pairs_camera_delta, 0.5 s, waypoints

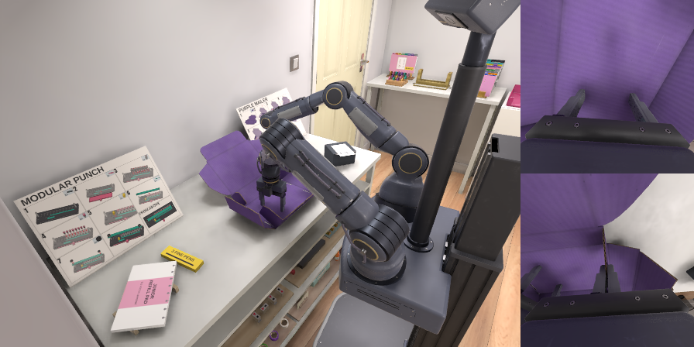R 106 -28 1328, 29 90 33, 67 -44 60, 2. L 50 131 1204, 6 84 54, 87 22 -44, 81. Base. Camera 1594, -6 -84 -54

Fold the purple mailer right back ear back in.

R: position x=+21 y=+16 z=-8 rotation rx=+13.8 ry=-8.7 rz=+12.4 grip=-2 | L: position x=-1 y=+1 z=+0 rotation rx=-0.4 ry=+0.1 rz=+0.5 grip=-58 | base forward=+0 left=+0 turn_left=+0.0
